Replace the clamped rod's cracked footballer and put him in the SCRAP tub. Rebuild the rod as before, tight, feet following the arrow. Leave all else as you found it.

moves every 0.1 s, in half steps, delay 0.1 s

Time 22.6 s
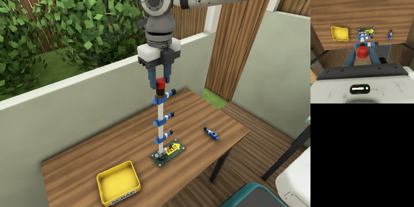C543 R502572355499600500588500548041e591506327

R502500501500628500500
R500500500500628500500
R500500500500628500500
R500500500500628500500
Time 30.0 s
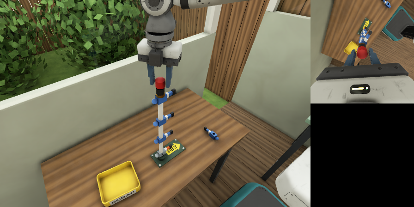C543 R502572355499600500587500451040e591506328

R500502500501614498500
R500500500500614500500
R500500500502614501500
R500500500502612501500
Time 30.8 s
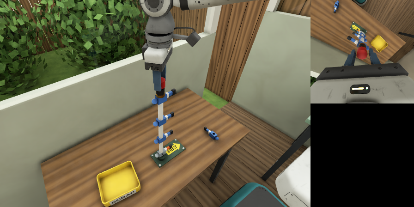C543 R502572355500600500454500411035e591507327

hold
hold
hold
R500500500500456500500
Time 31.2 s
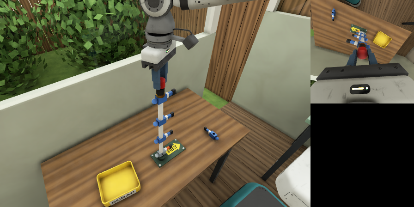C543 R502572355500600500449500414030e591507328

R500498500500412500500
R500498500500388500500
R500498500498386499500
R500498500498386499500
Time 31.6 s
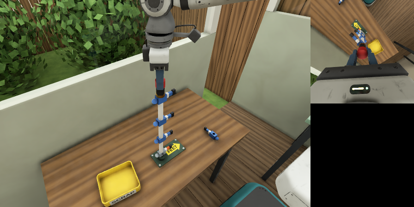C543 R502572355500600500504500400030e591506327

R500498500498386499500
R500496500498386499500
R500496500498386499500
R500496500498388499500
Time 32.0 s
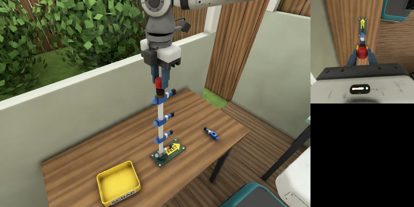C543 R502572355500600500580501441030e591506327

R500496500498388499500
R500496500498386499500
R500494500499386497500
R500494500499386497500
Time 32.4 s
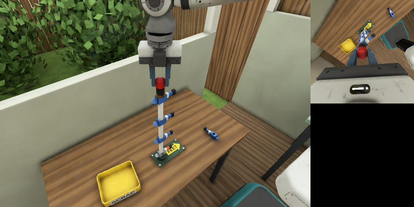C543 R502572355499600500599501515030e591506328

R500494500501386498500
R500494500500386500500
R500494500501394498500
R500500500498430499500
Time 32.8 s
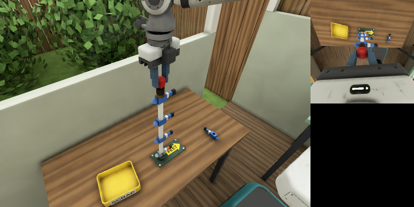C543 R502571355500600500561500580030e591506328

hold
hold
hold
R501474498500502500500
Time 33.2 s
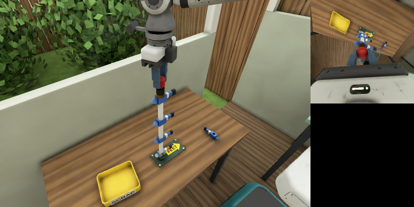C543 R502571355500600500550500587030e591507328

R504448493500508500500
R511436474502520501500
R520448447502534501500
R531478417500550500500
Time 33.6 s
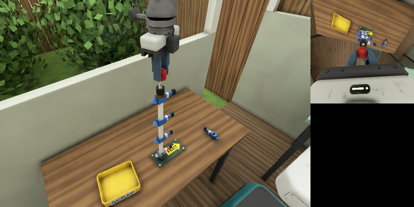C543 R504561350499600500561500579030e594504325

R539512398500562500500
R536554408500572500500
R526584432500578500500
R516612461498582499500
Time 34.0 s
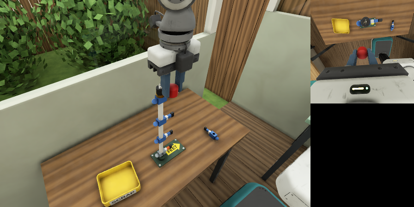C543 R510567334499600501587500549030e601498318

R509624478498582499500
R506630485500582500500
R505628487500582500500
R504628488500582500500
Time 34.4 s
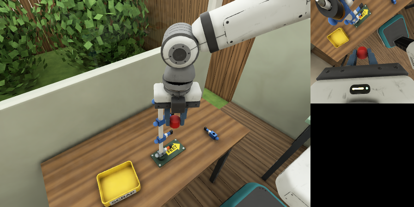C543 R511592329500600500600500494030e599499317

R503628490501582503500
R503630490501582503500
R505634491500582500500
R504638493500580500500
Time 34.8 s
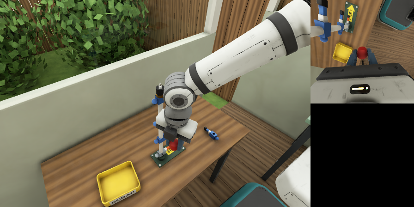C543 R512622326500600500576500435030e587508317

R501640494500576500500
R501640494501568503500
R503640495499560502500
R502638496500546500500
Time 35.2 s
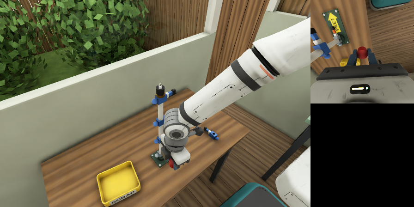C543 R513650325500600500537500407030e574522318

R500630500500532500500
R500614500502516501500
R500594500
R500568500
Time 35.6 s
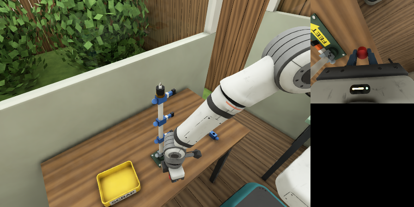C543 R513674325500600501523501403030e564538319

R500546500499500502500
R500532500
R500526500
hold
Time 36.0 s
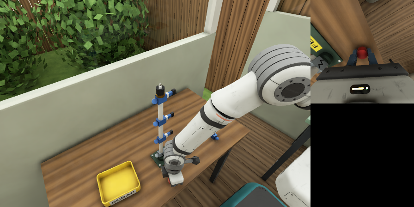C543 R513682325499600500523501403030e561543319

R500504500
hold
hold
R500504500500500500516
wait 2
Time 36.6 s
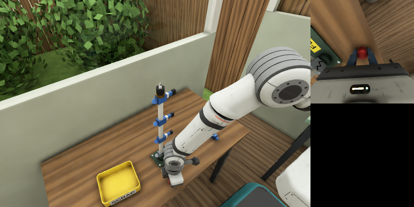C543 R513683325499600500523500403037e561544319

hold
hold
hold
R500484500500500500508
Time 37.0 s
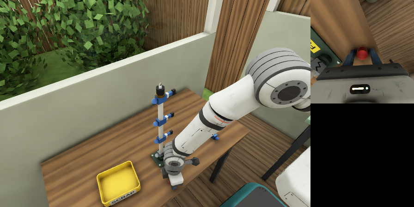C543 R513683325499600500523501403046e561544319

R503458499
R500424500500504500500
R496400503500512500500
R491380504500532500500
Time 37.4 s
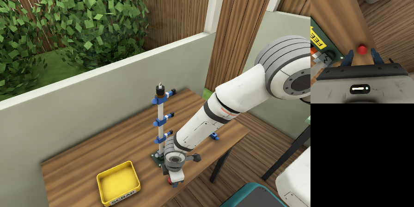C543 R513673325499600500521501402054e564538319

R487368507501556498500
R485362508501572498500
R484370510500580500500
R486380509500584500500
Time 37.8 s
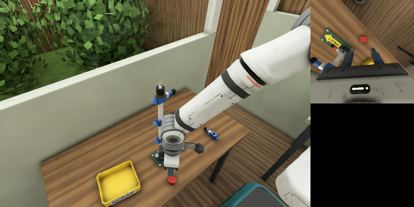C543 R510646327500600501482501402054e573522318

R489388508500586500500
R487392507500586500500
R487396507500584500500
R487400507500584500500
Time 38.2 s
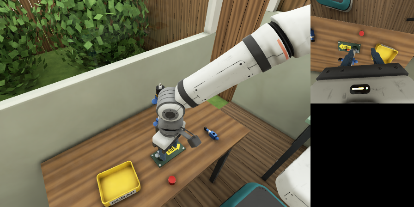C543 R508624328500600501430500429054e583512318

R487402507500586500500
R488400510500586500500
R489400512500586500500
R488404519500584500500
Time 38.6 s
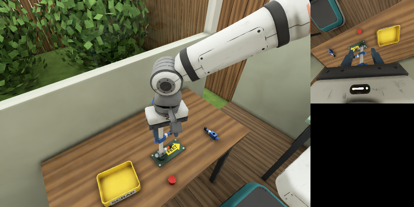C543 R505603330500600501402500480054e589507318

R489406526500584500500
R490408537500586500500
R490406549500586500500
R492408563500582500500
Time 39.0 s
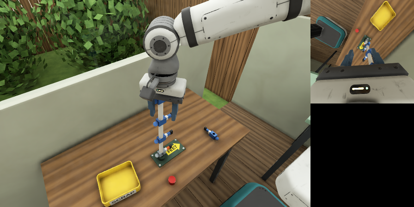C543 R503584336500600500408500538054e592504319

R495412576500574500500
R496432577502560501500
R496460565502544501500
R498502544500526500500
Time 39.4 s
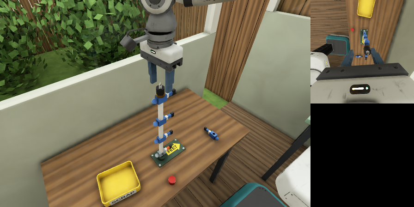C543 R502568352500600500438500578054e592505326

R498542521
R501558507500502500483
R500552500
R500532500500500500460
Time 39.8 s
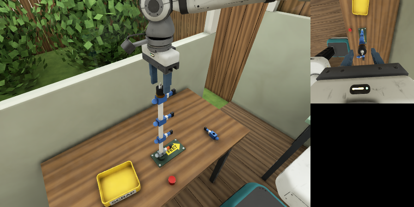C543 R502576355500600500442500582051e591507328

R500514500500498500460
R501504498500500500462
R501500498
hold
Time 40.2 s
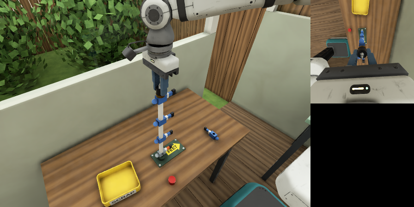C543 R502579355500600500442500582027e590507328

hold
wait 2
R500472500
R500442500
R501408498
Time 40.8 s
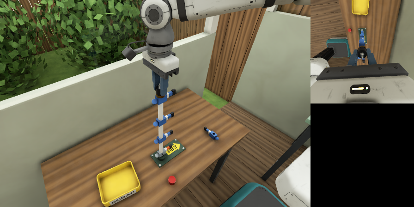C543 R502578355500600500442500582027e590507328

R498396490
R491406466
R484430435
R476464407
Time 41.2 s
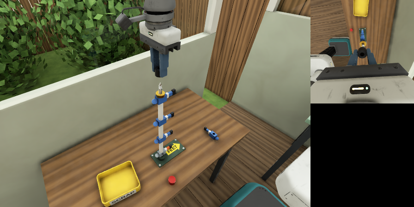C543 R501557351500600500442500582027e590507325

R473496396
R476538411
R483574437
R491608461
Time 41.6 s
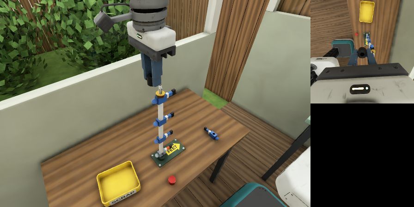C543 R496557334500600500442500581027e588508319

R494628472
R497640480
R497642485
R497642492
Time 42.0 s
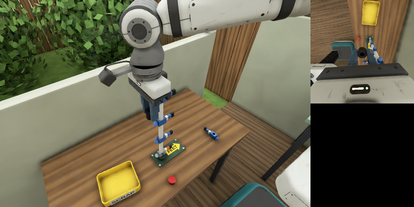C543 R494581327500600500442500582027e586509316

R500644496
R501644498
R500642500
R498642499
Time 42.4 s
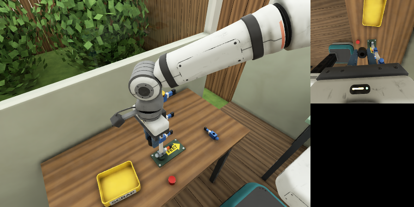C543 R494614326500600500442500582027e577518317

R500642500
R501642498
R501642498
R499640497
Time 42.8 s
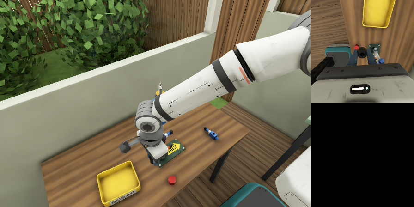C543 R494639326500600500442500582027e570527317

R498636499
R500624500
R500608500
R500582500
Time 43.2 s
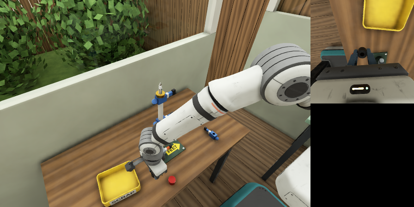C543 R494667325501600500442501582027e561544318

R500560500
R500542500
R500530500
R500516500
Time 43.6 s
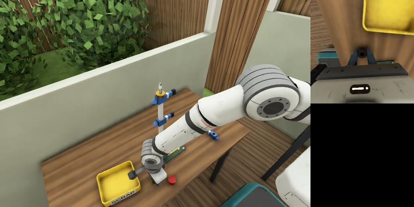C543 R494682325500600500442500582027e557555319

hold
R500504500500498500500
hold
hold
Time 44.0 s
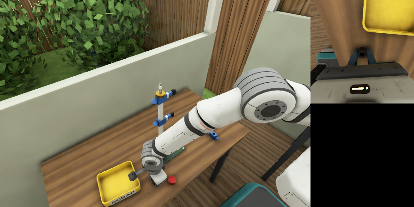C543 R494682325500600500442500581027e557555319

R500504500500500500516
hold
hold
hold
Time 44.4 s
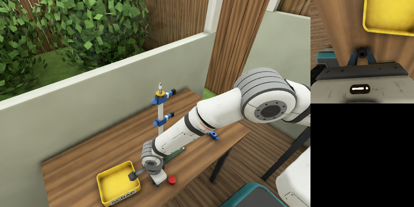C543 R494683325500600500442500581035e557556319

R500498500
hold
R500484500500500500514
R500456500
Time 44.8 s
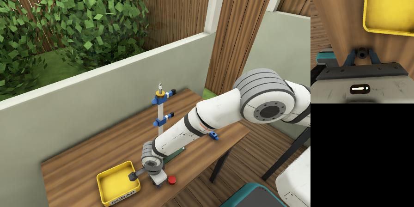C543 R494683325500600500442500581043e557555319

R500422500
R500398500
R496378503
R495362506
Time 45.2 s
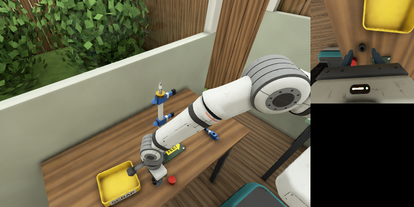C543 R494667325500600500442500581057e562541318

R494352508
R495350506
R495350506
R494350508
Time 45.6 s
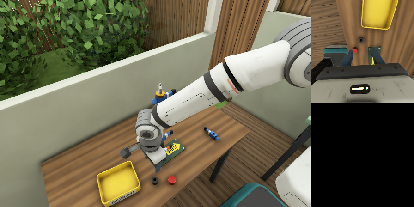C543 R493641327500600500442500581057e569529318

R495350511
R498352517
R504354527
R510358541
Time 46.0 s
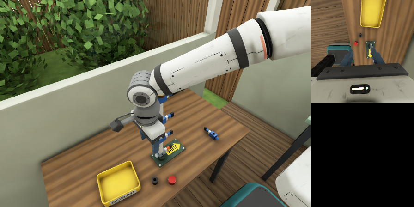C543 R492611329500600500442500581057e578517318

R519364555
R525372569
R530386576
R532404577
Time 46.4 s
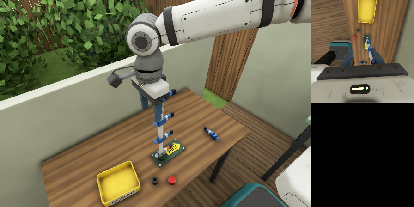C543 R495583339500600500441500581057e586510322

R529438567
R524478550
R515520532
R506554514
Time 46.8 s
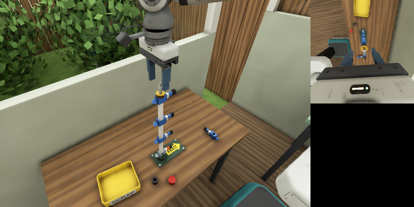C543 R501569353500600500441500581057e591507327

R501564503502500501483
R500556500
R500534500500500500460
R500516500500500500460
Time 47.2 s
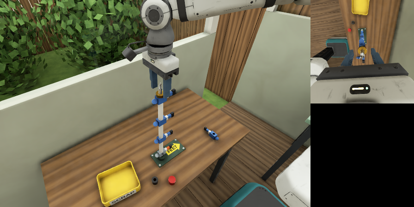C543 R502580355500600500441500581049e590507328

R500504500500500500460
hold
hold
hold
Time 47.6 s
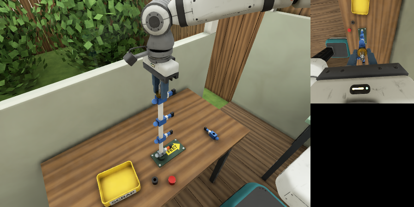C543 R502582355500600500441500581029e590507328

hold
hold
R500474500
R500444500
R501412498
